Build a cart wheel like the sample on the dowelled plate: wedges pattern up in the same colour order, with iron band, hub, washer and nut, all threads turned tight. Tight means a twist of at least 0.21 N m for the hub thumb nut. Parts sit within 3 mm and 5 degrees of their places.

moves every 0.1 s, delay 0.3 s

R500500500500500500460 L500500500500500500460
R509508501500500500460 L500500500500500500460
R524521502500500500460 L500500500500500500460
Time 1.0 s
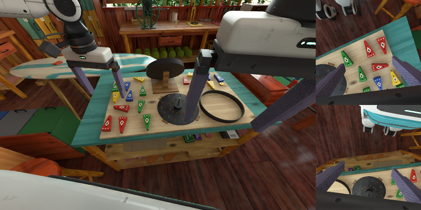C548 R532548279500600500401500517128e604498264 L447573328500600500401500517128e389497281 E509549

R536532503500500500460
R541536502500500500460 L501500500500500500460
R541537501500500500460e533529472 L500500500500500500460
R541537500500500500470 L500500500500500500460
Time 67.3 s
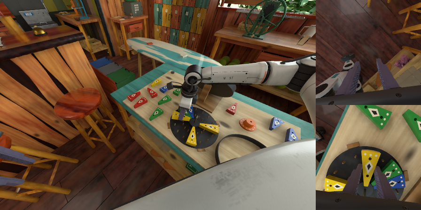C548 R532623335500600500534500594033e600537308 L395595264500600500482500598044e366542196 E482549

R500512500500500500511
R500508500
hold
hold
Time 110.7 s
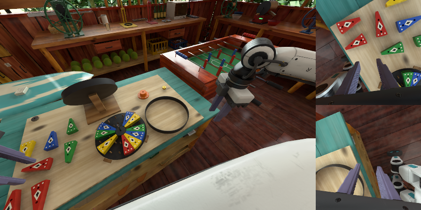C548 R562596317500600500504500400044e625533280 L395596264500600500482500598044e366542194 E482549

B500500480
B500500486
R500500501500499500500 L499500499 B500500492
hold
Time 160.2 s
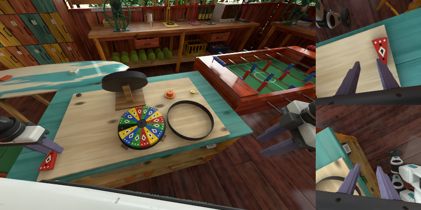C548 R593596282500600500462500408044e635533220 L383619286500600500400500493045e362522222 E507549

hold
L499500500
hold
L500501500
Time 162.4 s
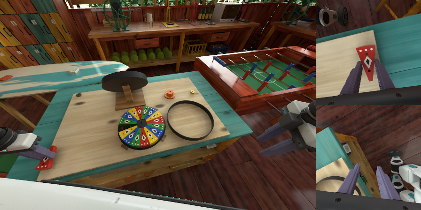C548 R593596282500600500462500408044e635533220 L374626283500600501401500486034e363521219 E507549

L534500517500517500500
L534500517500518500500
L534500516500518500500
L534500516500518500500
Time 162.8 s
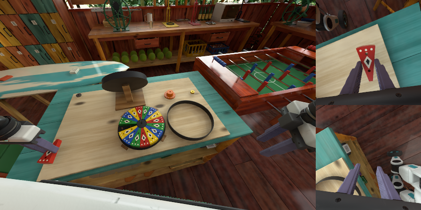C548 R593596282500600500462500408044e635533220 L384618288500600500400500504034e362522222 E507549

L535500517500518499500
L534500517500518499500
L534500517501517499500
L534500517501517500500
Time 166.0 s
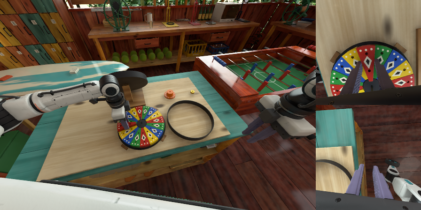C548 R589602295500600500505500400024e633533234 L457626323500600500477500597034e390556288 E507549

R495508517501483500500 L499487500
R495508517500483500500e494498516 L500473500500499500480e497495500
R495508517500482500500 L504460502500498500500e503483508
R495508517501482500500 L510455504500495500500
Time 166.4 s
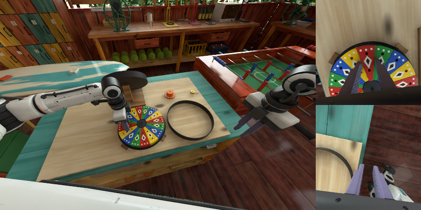C548 R587605302500600500532500405024e631534241 L457628323500600500478500597045e390557288 E507549

R496509517501483500500 L520465508500489500500
R496508517500483500500 L528482511500484500500
R495508517500482500500 L532494512500482500500
R495508517501482500500 L533499513500481500500
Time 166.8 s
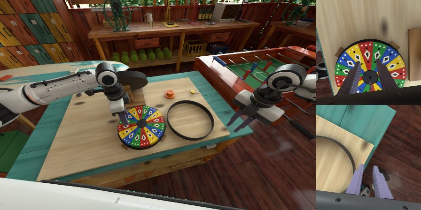C548 R585609310500600500556500417024e628534249 L459612324500600500474500596030e391551291 E507549

R495508517501483500500 L533500513500481500500
R495508517500483500500 L533500513500481500500
R495508517500483500500 L533500513500481500500
R495508517501482500500 L532500513501482500500
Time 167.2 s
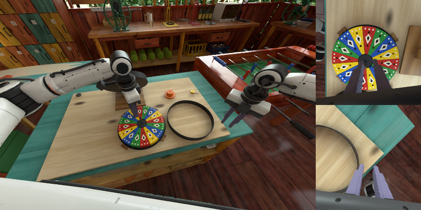C548 R583612317500600500576500435024e625535256 L472607329500600500449500586025e404551299 E507549

R495509517501482500500 L532500513501482500500
R495510516501483500500 L533500513501481499500e533496508
R496511514500486500500 L533500513500481499500
R497511510500490500500 L532500513500482500500
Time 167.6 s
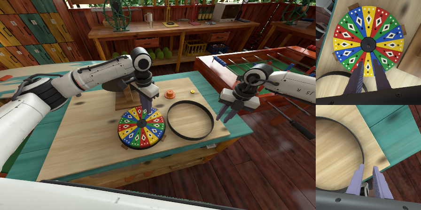C548 R581616325500600500591500458024e620537262 L486607334499600500427500568025e419552305 E507549

R498507505501495500500 L533501513501482500500
L532505513501482499500
L528517511501484499500
R500500500 L522529508501488500500
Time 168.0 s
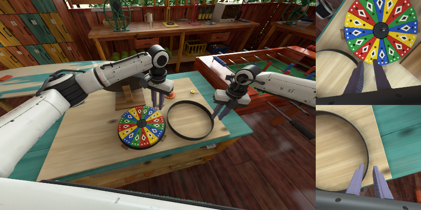C548 R579621331500600499598500478024e616539267 L501607340499600499411500545025e434550307 E507549

L512532505501494500500
L503526502
L499515500
hold
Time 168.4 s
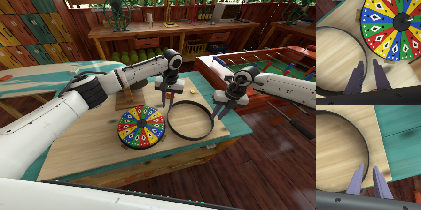C548 R579621331500600500598500479024e616539267 L513614345500600499403500522025e449552306 E507549

hold
hold
R500508500 L501508500
R501516500 L501516500
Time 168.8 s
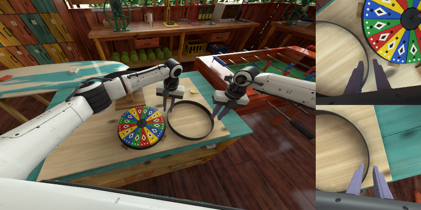C548 R579621331500600500598500479024e616539267 L514621345500600500402500521025e450555305 E507549

R501518500499500500500 L501518499
R500515500 L500515500500499500500
R499508500 L500509500
hold
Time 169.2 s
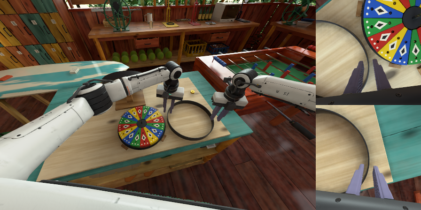C548 R579625331500600500598500479024e616541267 L514625345500600500402500521025e451557305 E507549

R500500500
R500500500500500500475 L500500500500500500475
hold
hold
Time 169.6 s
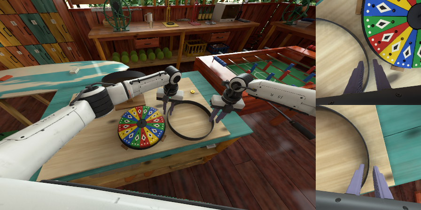C548 R579629331500600499598500479024e615543268 L514629345500600500402500520025e451559304 E507549

hold
hold
hold
hold
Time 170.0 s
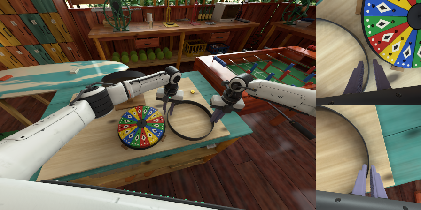C548 R579629331500600499598500479003e615543268 L514629345500600500402500520025e451559304 E507549

hold
hold
hold
R500498500 L499498500500500500500
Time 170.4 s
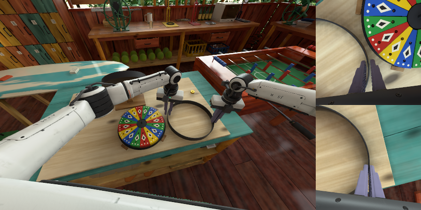C548 R579629331500600499598500479004e615543268 L514629345500600500402500520004e451559304 E507549

R500489500 L499489500
R500477500 L499477500e497487505
R499469499e503483498 L498469500e495482506
R495466499 L494466499
R482467497 L482467498
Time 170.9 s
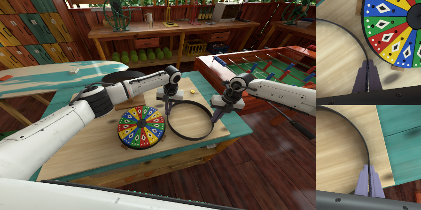C549 R579628331500600499598500479004e615542268 L514628344500600500402500521004e450558304 E507549

R468470495 L468470496
R458474493 L457475494
R454478492 L453478492
R453482492 L452482492
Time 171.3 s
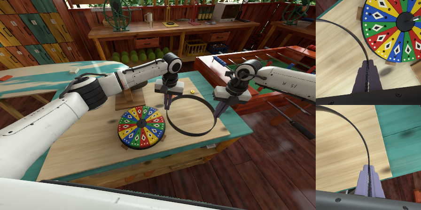C548 R575614330500600500598500479004e615536268 L510614344500600500402500521004e445552307 E507549

R452486492 L451486492
R451490492 L450490492
R450494492 L449494492e455497486
R450501492 L449501492e456498483
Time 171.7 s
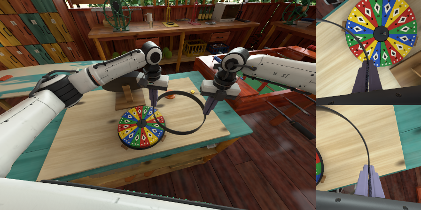C548 R556604327500600500598500479004e609532275 L491604341501600501402500521004e426551306 E507549

R451507492 L450508492e459501480
R453515492 L452515492
R455521493501499500500 L454521493
R459526493 L458525493
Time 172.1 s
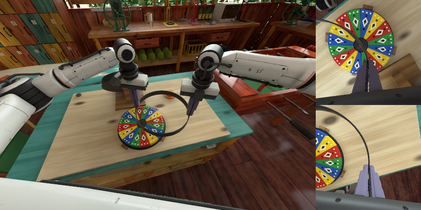C548 R534602324500600499598500479004e597531283 L469602338501600501402500521004e406550300 E507549

R465527495 L464526494
R478525496 L477524496
R491521499 L490520499
R499513500 L498511500
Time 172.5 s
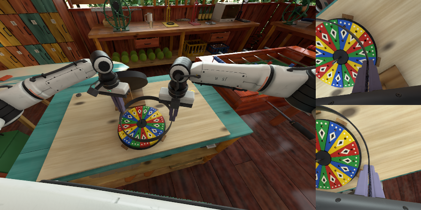C548 R514611321500600499598500479004e582536290 L450611335501600501402501521004e390553289 E507549

L500503499
hold
hold
hold
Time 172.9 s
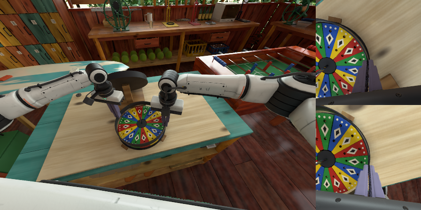C548 R508620320500600499598500479004e577541291 L443620334500600500402500521004e386555285 E507549

hold
hold
R502499500
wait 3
R500501500 L499502500
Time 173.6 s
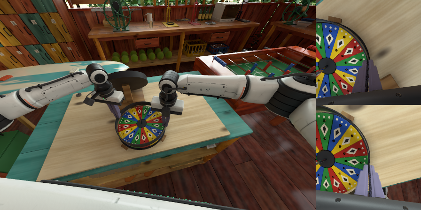C548 R508620320500600499598500479004e577541291 L443620334500600500402500521004e386555285 E507549

R500504500 L498505500
R500506499 L498506500
R501506499 L499505500
R501507500e499501500 L499507500
R501509500e499501500 L499509500
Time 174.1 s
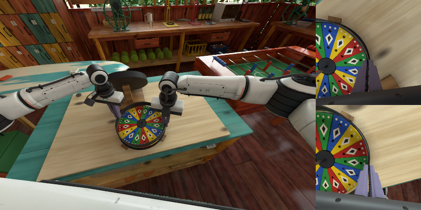C548 R508621320500600499598500479004e577541291 L443621334500600500402500521004e386555285 E507549

R501510500e499502500 L499510500
R501509499 L499509500
R501505499 L499505500
hold
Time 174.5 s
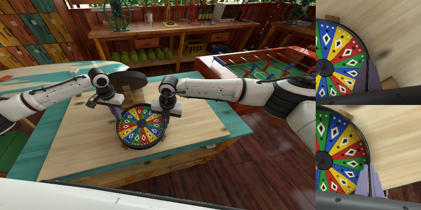C548 R508625320500600499598500479004e576542291 L443625334501600500402500521004e386557285 E507549

hold
R501500500500500499521 L499500500500499501521
hold
hold
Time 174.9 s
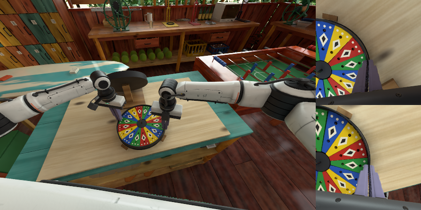C548 R508627320500600499598500479004e576543291 L443628334500600500402500521004e387558285 E507549

hold
hold
hold
R500499500 L500499499
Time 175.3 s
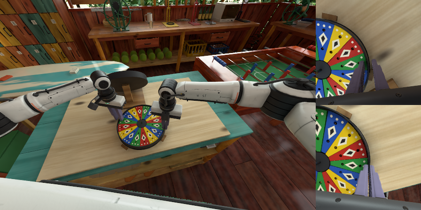C548 R508628320500600499598500479007e576544291 L443628334500600500402500521025e387558285 E507549

R501488499 L501489499
R505477497 L503477498500501499537
R519474492 L510468491500504500500
R534477485 L517464484500508500500e502486507
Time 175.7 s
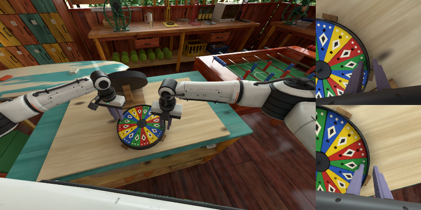C548 R509627320501600499598499479025e576543291 L443627334499600500402499520025e387558285 E507549

R543482481 L523464480500510500500
R546486480500500500500 L524468478499510500500
R546487480 L520476482499509500500
R546487480 L514484487499506500500
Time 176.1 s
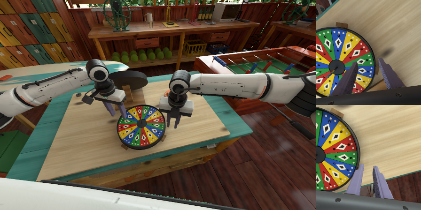C548 R519616315500600500598500479025e585537289 L448613329500600501404500528062e386553286 E507549

R547488480 L507492493
R547488479 L503497498500501500500
R546488479
R546487480e532492459
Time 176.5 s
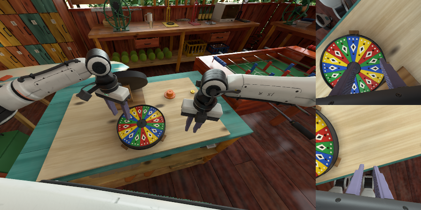C548 R539610307500600501598500479025e605534278 L456603322500600500408500539062e389550290 E507549

R547487480e530493455
R546488479e527496452
R546488479
R546487480
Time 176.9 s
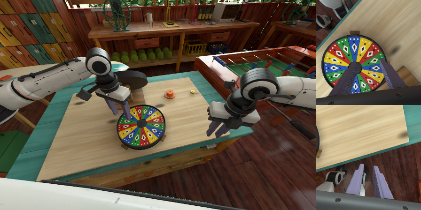C548 R560605298500600501598500479025e622531260 L456603322500600500408500539062e390550290 E507549

R545487481
R543488481
R535491485
R524494490
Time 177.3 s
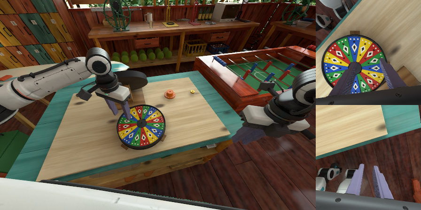C548 R580599288500600500598500479025e632531237 L456603322500600500408500539062e390550290 E507549

R512497495
hold
R500500500500500500500
hold
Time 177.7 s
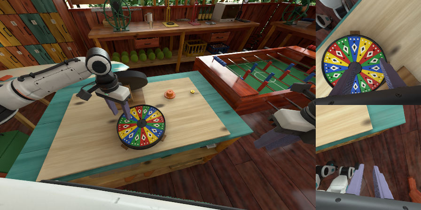C548 R593595282500600500598500479025e635532221 L456603322500600500408500539062e390550290 E507549

hold
hold
hold
R500500501
hold
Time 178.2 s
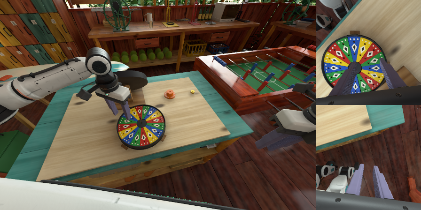C548 R594595282500600500598500479025e635533220 L456603322500600500408500539062e390550290 E507549

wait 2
B500500496
B500500485
R500500500 B500500470
L501500500 B500500455
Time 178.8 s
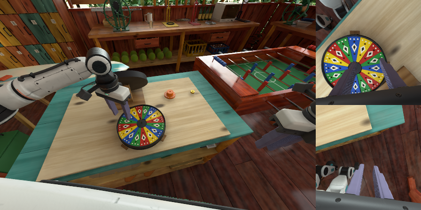C548 R594595283500600500598500479025e635533220 L456603322500600500408500539062e390550290 E507549

R501500499 B500500443
L501500500 B500500435
B500500432
B500500432
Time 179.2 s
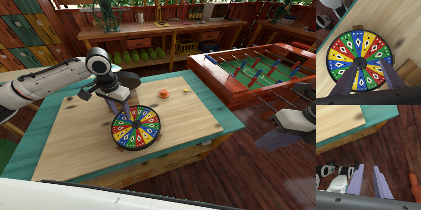C548 R594595282500600500598500479025e635533220 L457603322500600500408500539062e390550290 E507549

L500500500 B500500436
B500500444
B500500455
L499500500 B500500469
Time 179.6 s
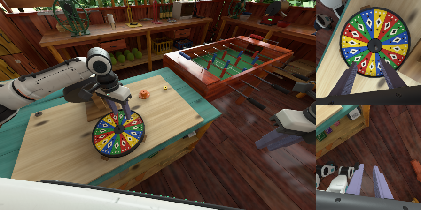C548 R594595282500600500598500479025e635533219 L457603322500600500408500539062e390550290 E507549

B500500485
R499500501 L498500500
hold
hold
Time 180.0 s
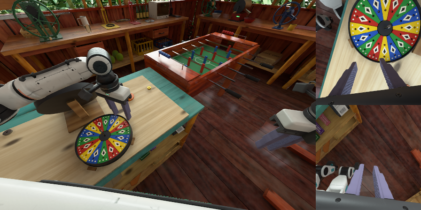C548 R594595282500600500598500479025e635533220 L457603322500600500408500539062e390550291 E507549

hold
hold
E510500
E530500
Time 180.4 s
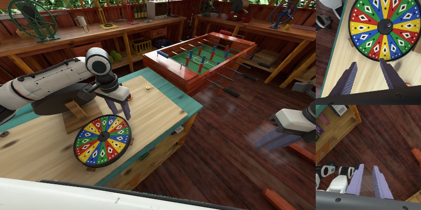C548 R594595283500600500598500479025e635533220 L456603322500600500408500539062e390550290 E507549

E546500
E545500
hold
hold
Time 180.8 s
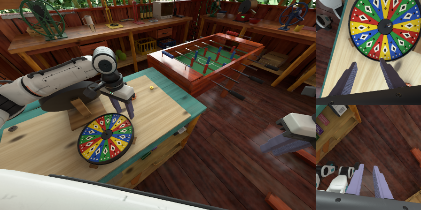C548 R597595276500600500596500473025e634533211 L463603325500600500411500545062e394550297 E511549

hold
hold
hold
hold
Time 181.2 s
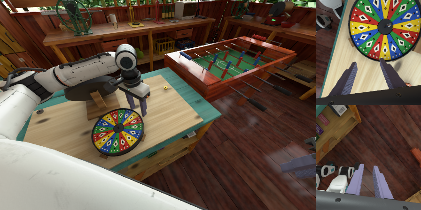C548 R602595263500600500592500460025e631533194 L475603329500600500417500556062e404550310 E518549

hold
L500503511501500500500
L499506524502500499500
L499509536502500498500
L500511545503500497500
L500512548504500497500
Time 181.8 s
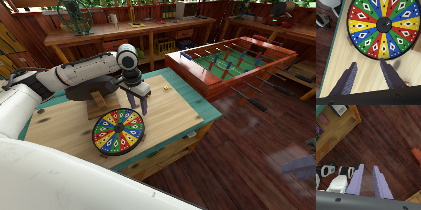C548 R602595263500600500592500460025e631533193 L476604332500600501418499557062e404550311 E518549

L500512549505500498500
L500512550505500498500
L500512550504500497500
L499512550504500497500
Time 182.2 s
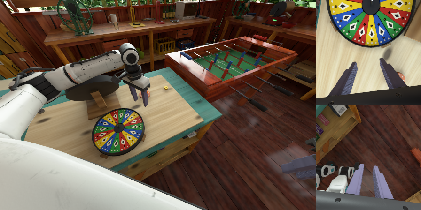C548 R602595263500600500592500460025e631533193 L475608351504600505418500557062e407551312 E518549

L500512550505500497500e519499507
L500511550505500497500e523498508
L500511548505500498500e527499507
L500511538504500498500e525500506
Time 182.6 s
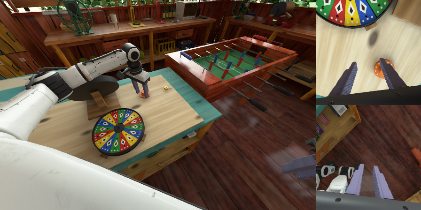C548 R602595263500600500592500460025e631533193 L475614373508599510418501557062e414553314 E518549

L501509528504499498500
L501505515
L501502505
hold
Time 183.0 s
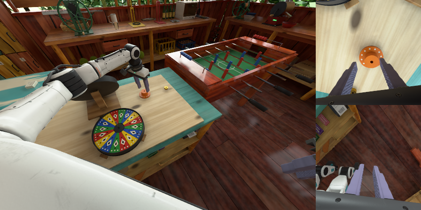C548 R602595263500600500592500460025e631532193 L475619391511598514418501557062e426552318 E518549

hold
L499508501
L499516501500501501500
L500518501
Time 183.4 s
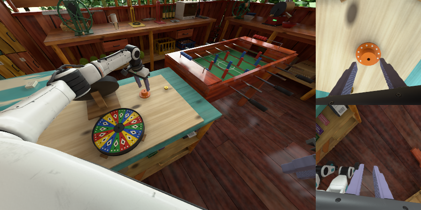C548 R602595263500600500592500460025e631533193 L475620393512598517417500556062e428552318 E518549

L501517501500500500500
L500516500
L500513500
L500508500
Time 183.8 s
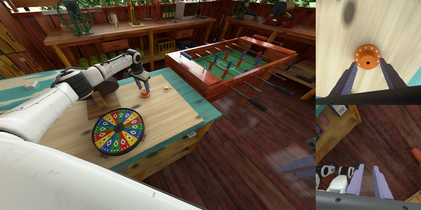C548 R602595263500600500592500460025e631533193 L475626394511598516418500557062e430554318 E518549

hold
hold
L500499500500500500460
L500500500500500500460
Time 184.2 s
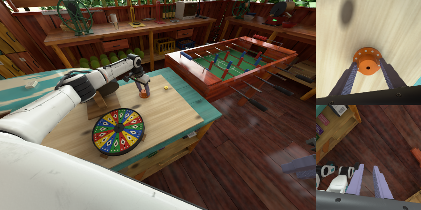C548 R602595263500600500592500460025e631533193 L475631394511598516418500557062e432557317 E518549

L500500500500500500460
hold
L500500500500500500460
L500500500500500500490
L500499500500500500490
L500489500500500500490
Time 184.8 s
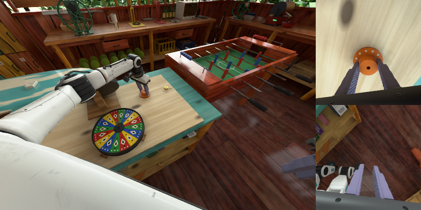C548 R602595263500600500592500460025e631533193 L475631394511598516418500557046e432557317 E518549

L500478500500500500490
L499471498
L497468494
L493469482e471489497
